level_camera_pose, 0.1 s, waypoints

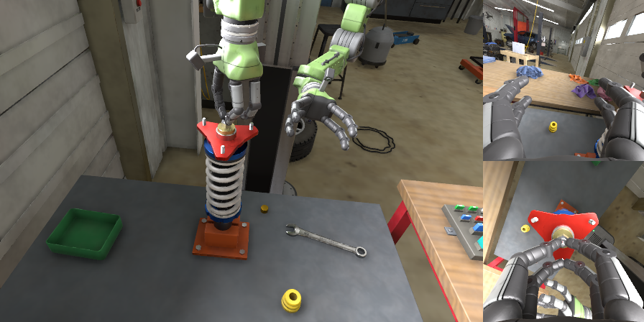R 6 315 503, 0 100 0, -49 0 87, 5, tips 18 -10 144, 18 11 145, -18 6 142, -18 -5 142. L 195 354 518, -8 1 -100, -98 -17 8, 109, tips 18 62 146, 18 -62 146, -18 -62 147, -18 62 147. Base. Camera 726, 4 65 76, 100 -6 0
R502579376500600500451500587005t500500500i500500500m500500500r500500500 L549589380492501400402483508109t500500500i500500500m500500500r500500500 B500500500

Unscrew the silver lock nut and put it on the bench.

R498579377500600500401500511000t500511495i500480490m500488494r500513493 L549589379492501400402483507109i500499500m500499500 B499500500
